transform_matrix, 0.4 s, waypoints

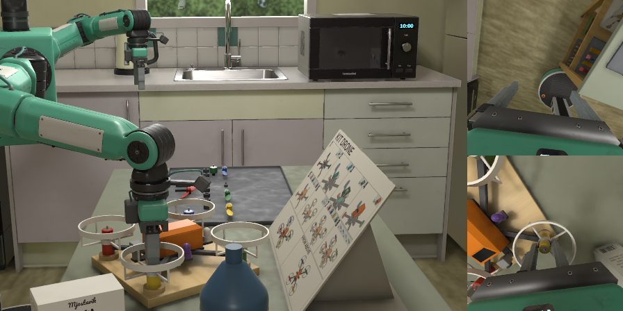R 297 -876 866, -1 0 -100, -3 -100 0, 31. L 418 275 1023, 0 0 -100, 0 -100 0, 110. Base. Camera 157 -2013 1341, 24 94 -24, 97 -25 -1
right matrix: 0.999 -0.033 -0.009 0.297 -0.033 -0.999 0.000 -0.876 -0.009 0.001 -1.000 0.866; gripper: 0.031
left matrix: 1.000 0.001 -0.003 0.418 0.001 -1.000 0.001 0.275 -0.003 -0.001 -1.000 1.023; gripper: 0.110
base: 0.000 0.000 0.000

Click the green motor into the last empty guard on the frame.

right matrix: 0.999 -0.032 -0.006 0.297 -0.032 -0.999 -0.001 -0.876 -0.006 0.001 -1.000 0.872
left matrix: 1.000 0.001 -0.002 0.418 0.001 -1.000 -0.001 0.276 -0.002 0.001 -1.000 1.023
